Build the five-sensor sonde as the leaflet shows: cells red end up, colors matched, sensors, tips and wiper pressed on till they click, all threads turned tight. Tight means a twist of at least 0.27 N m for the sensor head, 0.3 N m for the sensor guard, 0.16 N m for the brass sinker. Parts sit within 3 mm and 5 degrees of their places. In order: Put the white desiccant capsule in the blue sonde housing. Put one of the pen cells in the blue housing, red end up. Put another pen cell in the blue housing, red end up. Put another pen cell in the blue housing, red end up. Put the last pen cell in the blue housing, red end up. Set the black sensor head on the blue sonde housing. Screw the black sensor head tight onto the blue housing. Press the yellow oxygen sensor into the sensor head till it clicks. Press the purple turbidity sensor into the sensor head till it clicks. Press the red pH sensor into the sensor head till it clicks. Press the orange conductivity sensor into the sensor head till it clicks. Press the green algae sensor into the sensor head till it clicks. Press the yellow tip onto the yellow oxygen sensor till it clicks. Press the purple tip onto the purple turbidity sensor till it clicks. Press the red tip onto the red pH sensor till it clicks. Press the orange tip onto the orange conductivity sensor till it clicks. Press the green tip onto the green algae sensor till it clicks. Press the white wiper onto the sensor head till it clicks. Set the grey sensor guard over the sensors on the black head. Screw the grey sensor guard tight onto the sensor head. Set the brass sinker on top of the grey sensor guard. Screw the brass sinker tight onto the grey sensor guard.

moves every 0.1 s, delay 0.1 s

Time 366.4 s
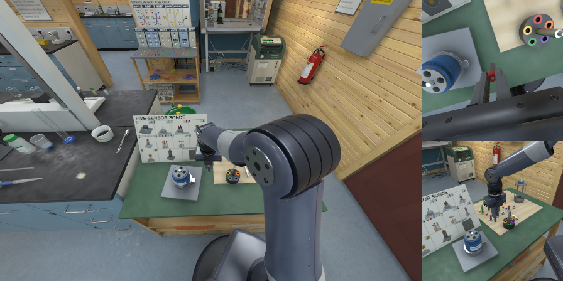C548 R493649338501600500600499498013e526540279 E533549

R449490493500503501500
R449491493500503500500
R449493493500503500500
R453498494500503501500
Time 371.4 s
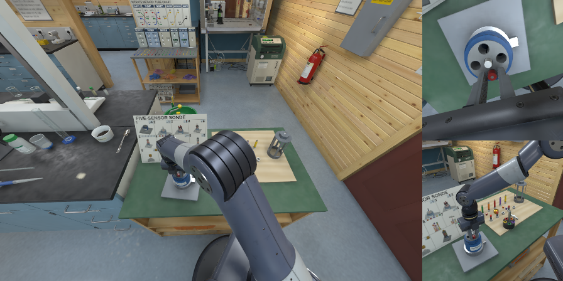C548 R458659333500600499599499490021e505552282 E533549

R519472507
R533480513
R544491517
R550499519
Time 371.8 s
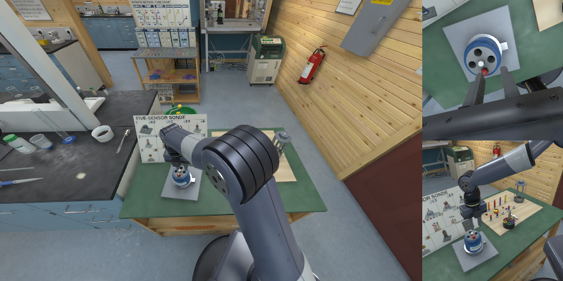C548 R466648337500600500599500490030e512546280 E533549

R551503520500499500500
R550506520
R548507519
R550507519
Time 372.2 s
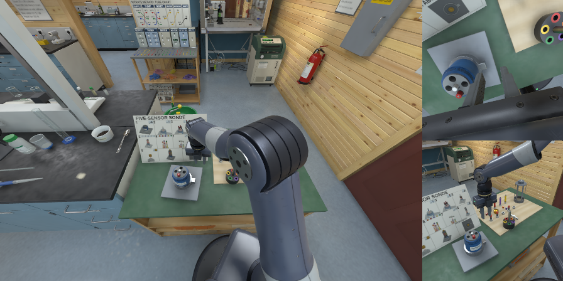C548 R487649346500600499600500491030e522544284 E533549

R550507519
R549508519
R549508519
R549508519501499500500
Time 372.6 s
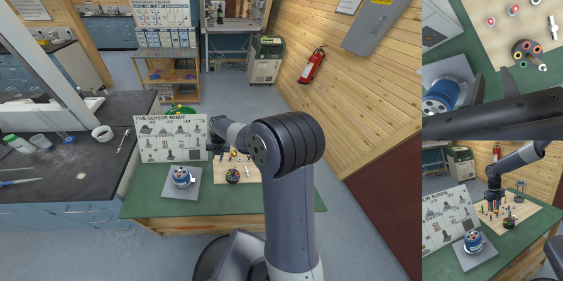C548 R509653355500600499600500491030e531546289 E533549

R549507519
R549507519
R548509519500500499500
R548511519
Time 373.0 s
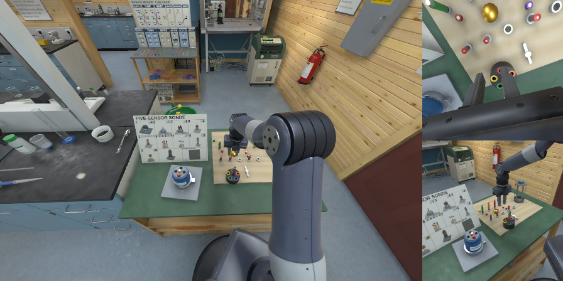C548 R530656364499600500600501492030e540549295 E533549

R548513518
R544518516
R540524515500499500500
R526527509
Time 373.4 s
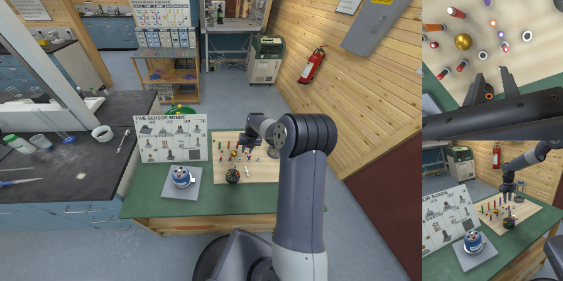C548 R551663372500600500600500492030e550556303 E533549

R513527504
R503517500
R501506499
hold
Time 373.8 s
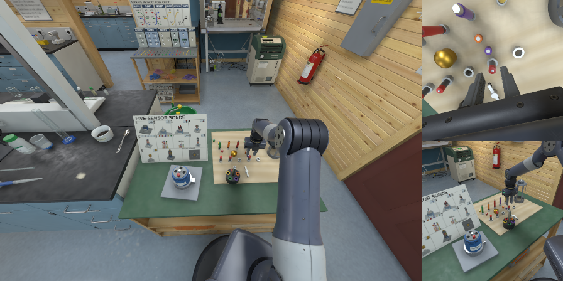C548 R558674375500600499600500493030e554564308 E533549

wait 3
R499499498
hold
R500498498
hold
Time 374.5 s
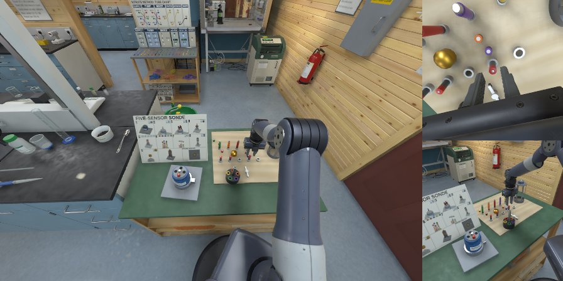C548 R558674375500600500600500492030e554564308 E533549

hold
hold
R500506499
R500512499
R500513499
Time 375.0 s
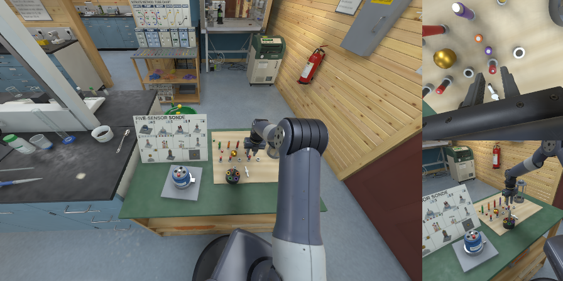C548 R558675375500600500600500492030e554564309 E533549

R501511499
R501506499
hold
hold
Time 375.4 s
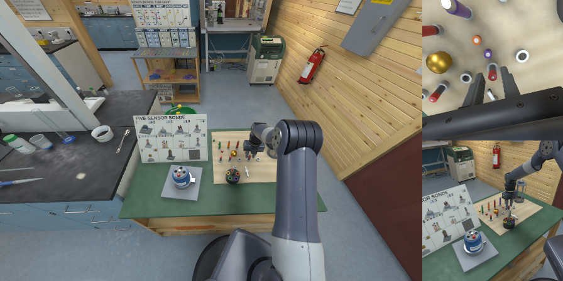C548 R558680375500600500600500492030e554567310 E533549

R500499499501500500470
hold
R500499498500500500500
hold
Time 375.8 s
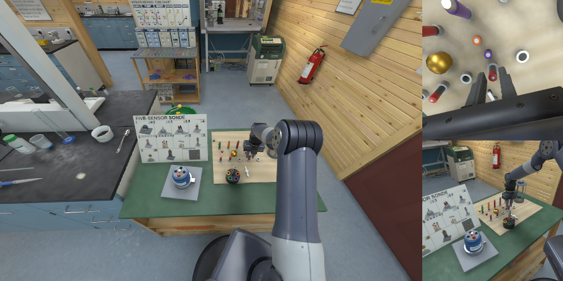C548 R558680375500600500600500492019e554567310 E533549

hold
hold
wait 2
R500487499
R499473499
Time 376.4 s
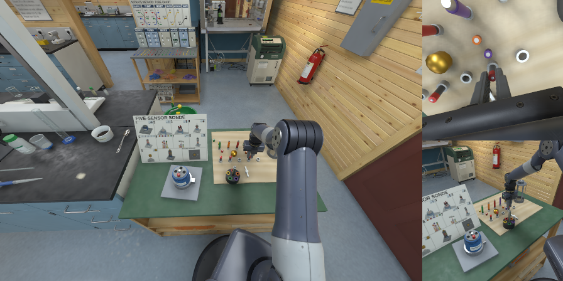C548 R558680375500600500600500492013e554567310 E533549

R495461497
R490455495
R480454493
R470457490500501500500
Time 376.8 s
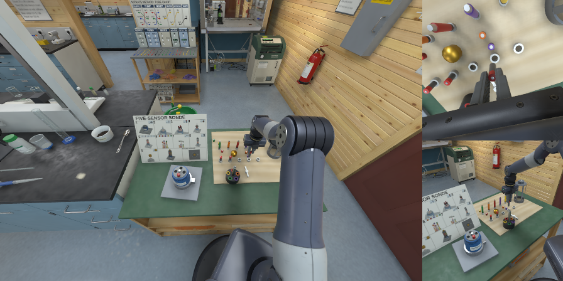C548 R556665374500600500600500492013e552558304 E533549

R462464488
R458473486
R453479484
R452485484
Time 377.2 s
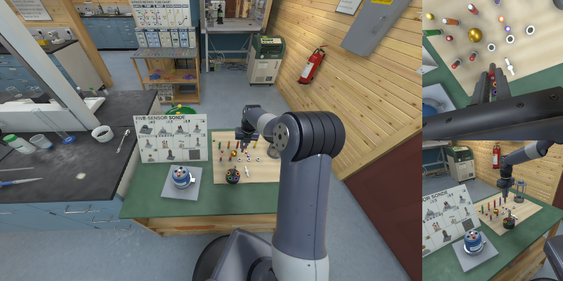C548 R540649370500600500600500492013e544549296 E533549

R451489484
R449492483
R450493484500501500500
R450493484
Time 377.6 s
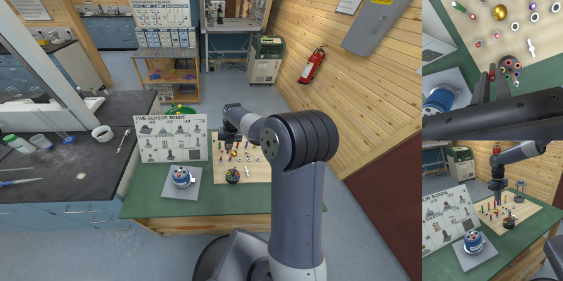C548 R518644363500600500600500492013e535545290 E533549

R450493484
R448493483
R449494483
R450495484
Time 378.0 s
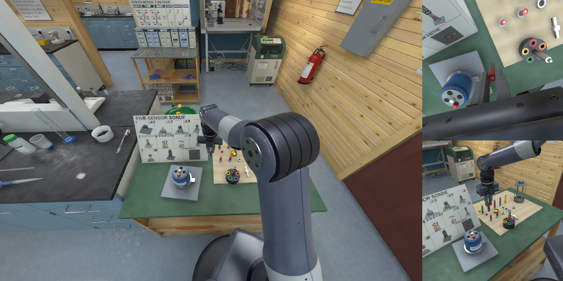C548 R495641355501600500600499491013e525545286 E533549

R449496484500501501500
R450499484
R451505484
R456513485
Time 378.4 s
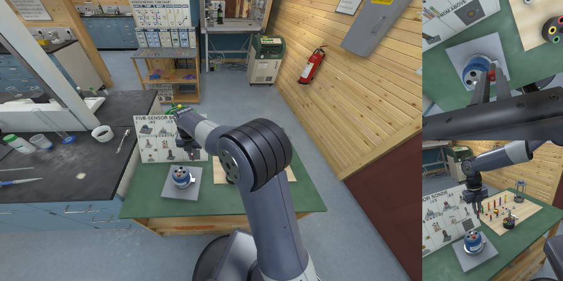C548 R472640348501600500599499490013e515547284 E533549

R471522490
R487526495
R498517499
hold
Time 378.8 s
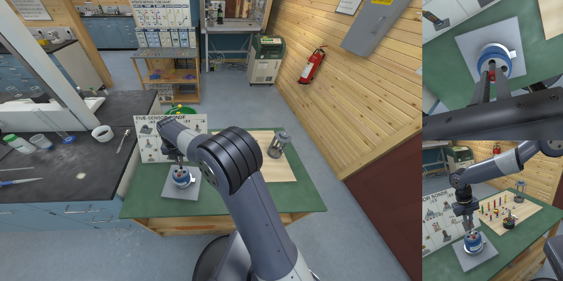C548 R459649344501600500599499490013e507553286 E533549

R501500499
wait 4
R501499500
hold
R502500500
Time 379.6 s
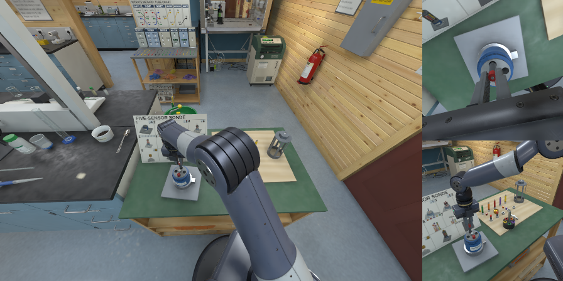C548 R459650344500600500599500490013e507554286 E533549

hold
R501499500
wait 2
R500502499
R500504499
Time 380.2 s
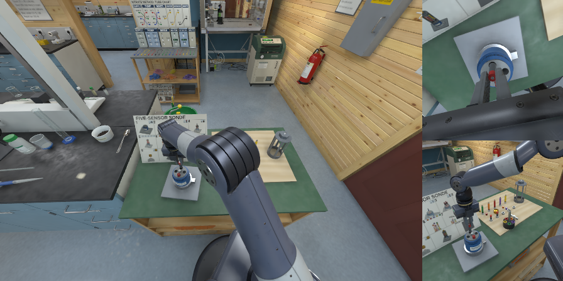C548 R459650344500600500599500490013e507554286 E533549

R500505499
R501504499
R501505499
R501505499
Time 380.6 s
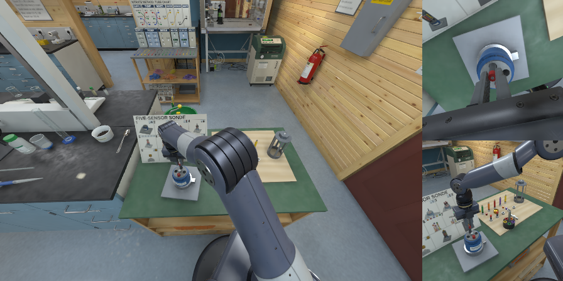C548 R459653344500600500599500490013e506554287 E533549

R501505499
R501505499
R501505500
R500505500
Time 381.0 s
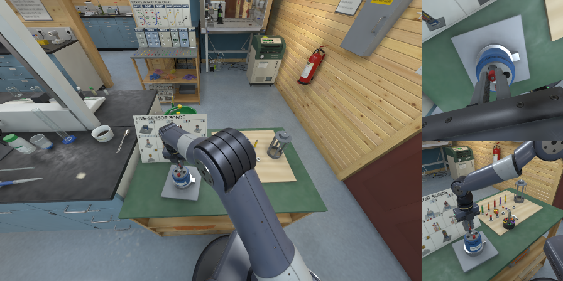C548 R459655344500600500599500490013e506555287 E533549

R500504499
R501504499
R501505499
R501505499
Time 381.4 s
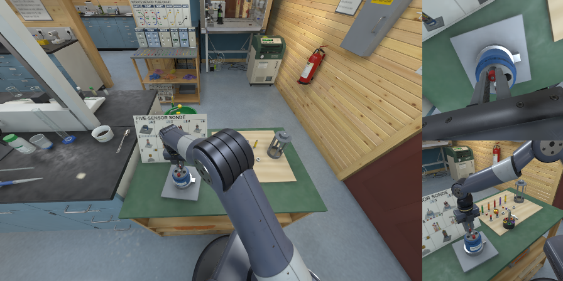C548 R459658344500600500599500490013e505556288 E533549

R501505499
R501505500
R500505500
R500503500
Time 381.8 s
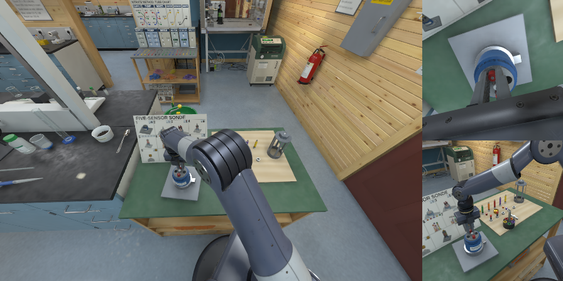C548 R459660344500600500599500490013e505557289 E533549

R501502499
hold
hold
R501501499500500500510
R501499499500500500508
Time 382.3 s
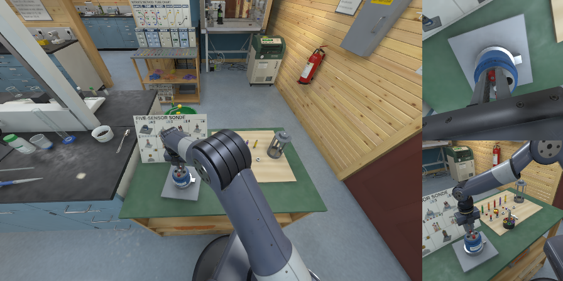C548 R459661344500600500599500490013e504558289 E533549

hold
hold
hold
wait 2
R500488500
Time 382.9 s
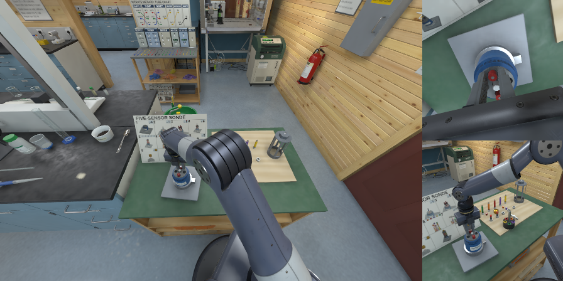C548 R459661344500600500599500490021e505557289 E533549

R502477500500500500509
R514476500500497500500
R529483500500493500500
R541494502500491500500
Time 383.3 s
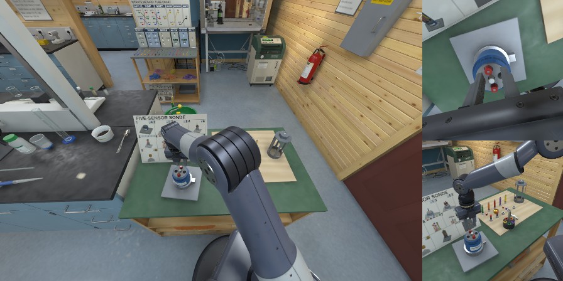C548 R463653345500600500600500493030e507554287 E533549

R549504503500490500500
R553509505500489500500
R553510508500489500500
R551511512500489500500
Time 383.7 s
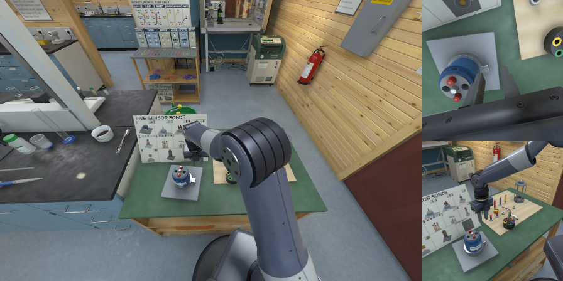C548 R484655347500600500600500509030e517548286 E533549

R550512516500489499500
R548512520500490499500
R546511524500490500500
R543510528500489500500
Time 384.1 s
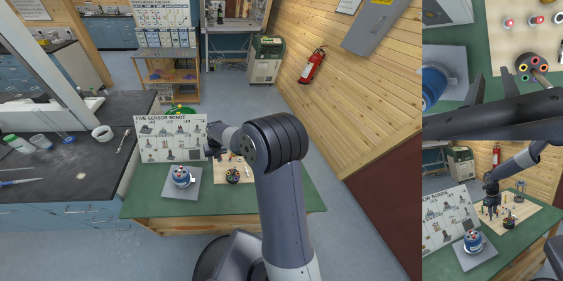C548 R506660355500600500597500525030e527549292 E533549

R541511531500489499500
R539514532500489499500
R535516530500490500500
R524520521501493500500
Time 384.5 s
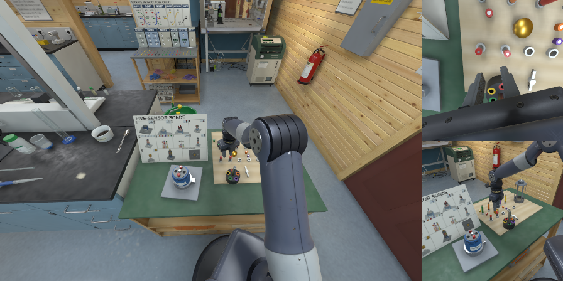C548 R523666369500600499591500541030e535556301 E533549

R514523511501495500500
R506516504
hold
hold
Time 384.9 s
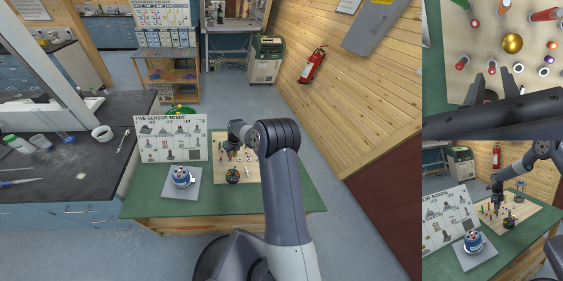C548 R528674374500600500588500547030e538564308 E533549

hold
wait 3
R499499498
hold
hold
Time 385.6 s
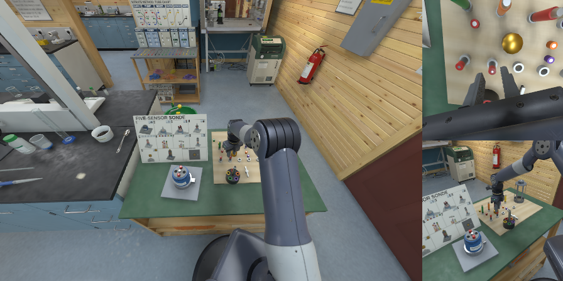C548 R528674374500600500588500547030e538564308 E533549

hold
R501506499
R501512499
R501513499
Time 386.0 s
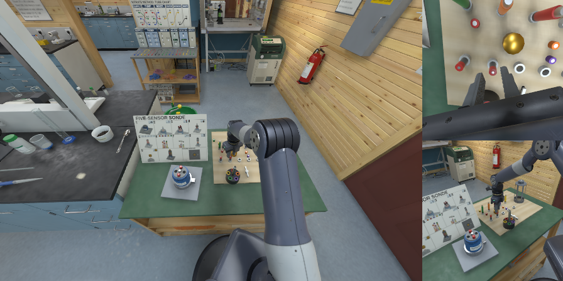C548 R528676374500600500588500547030e538564308 E533549

R500511499
R500506499
hold
hold
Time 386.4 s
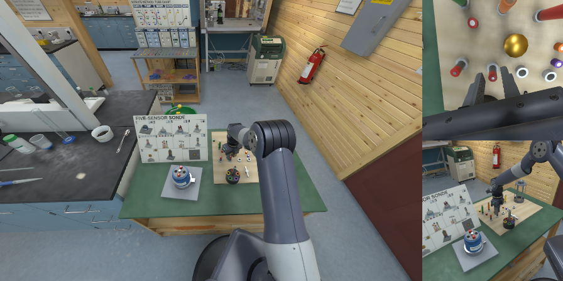C548 R528680374500600500589500547030e538567310 E533549

R501499498500500500470
hold
R500500499
hold
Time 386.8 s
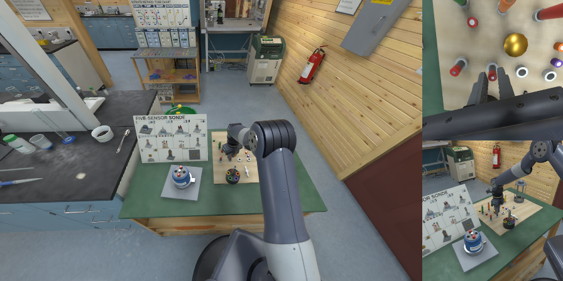C548 R528680374500600500589500547015e538567310 E533549

hold
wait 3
R499488498500498500500
R497477495500496500500
R488472484500491500500
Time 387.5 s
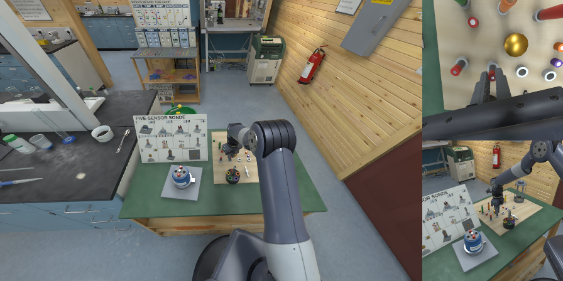C548 R528678374500600500588500548013e538566309 E533549

R478473474500487500500
R471475467500484500500
R469479465500483500500
R466480465500483500500
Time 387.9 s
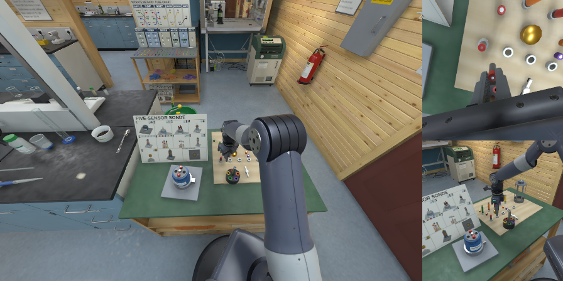C548 R520667364500600500578500563013e534555300 E533549

R463480467499483500500
R461480470499483500500
R459480473500482501500
R458481478500483501500
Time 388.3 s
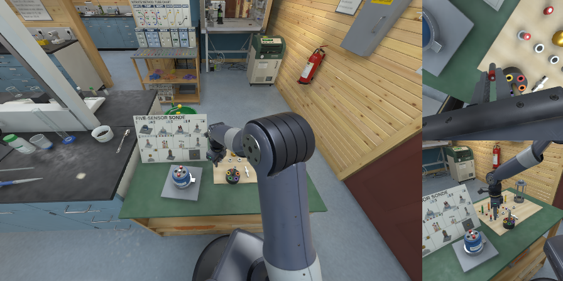C548 R503658350501600500559499581013e527546289 E533549

R456481482499483500500
R454481486499483500500
R454482489500483500500
R453484491500483501500
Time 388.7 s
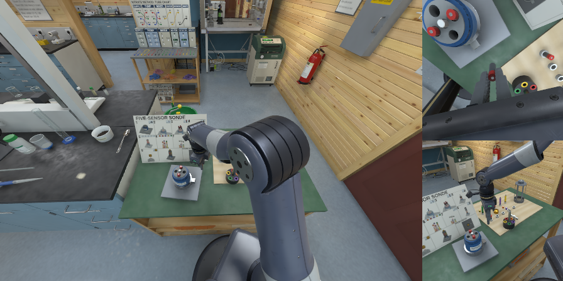C548 R484650342501600500536500593013e520544282 E533549

R455490492500485501500
R468503494500488500500
R482514497500492500500
R493513499
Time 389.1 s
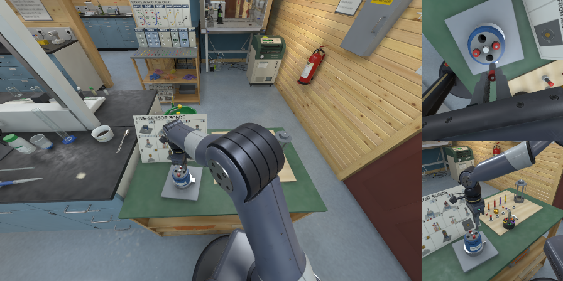C548 R466647338501600500513500599013e511547281 E533549

hold
hold
hold
hold
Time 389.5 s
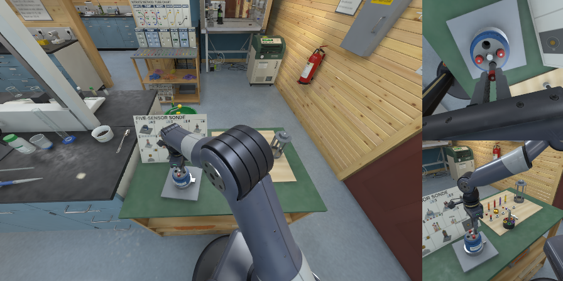C548 R463650338500600500511500599013e510549282 E533549

hold
hold
R502500500
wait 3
R500500500
R500503499
R501505499
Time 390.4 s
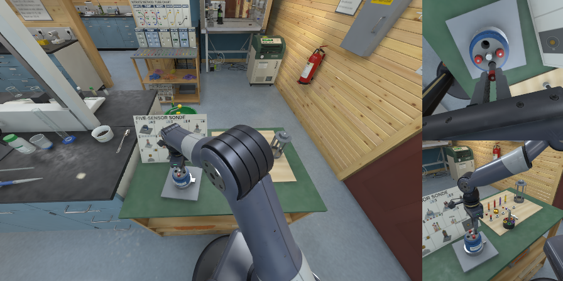C548 R464651338500600500511500599013e510549282 E533549

R501505499
R501505499
R501505499
R501505499
